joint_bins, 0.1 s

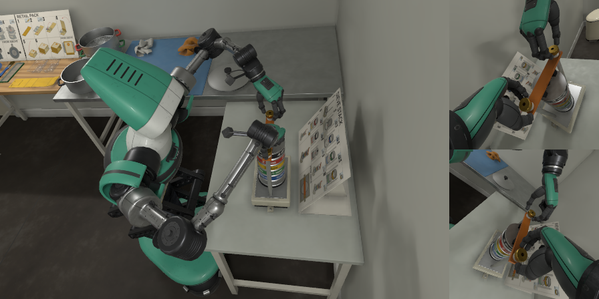R joints 120 38 -78 93 120 -77 -26, 495 -27 328, 0 0 -100, 7 100 0, 36, tips 15 22 124, 23 72 125, 6 72 125, -10 40 64, -21 39 58. L joints 134 62 -90 117 100 -73 26, 488 144 323, -1 -1 -100, -84 54 1, 37, tips 15 -21 124, 24 -73 125, 6 -74 125, -10 -40 65, -22 -39 58. Torso joints 145. Base. Camera 593 -655 1113, -23 60 -76, 97 17 -16

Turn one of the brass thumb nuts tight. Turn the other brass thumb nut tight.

123 113 133 107 135 104 91 69 128 128 128 128 128 128 128 128 128 128 128 128 128 128 128 132 118 125 130 115 110 173 74 128 128 128 128 128 128 128 128 128 128 128 128 128 128 128 128 128 128 128
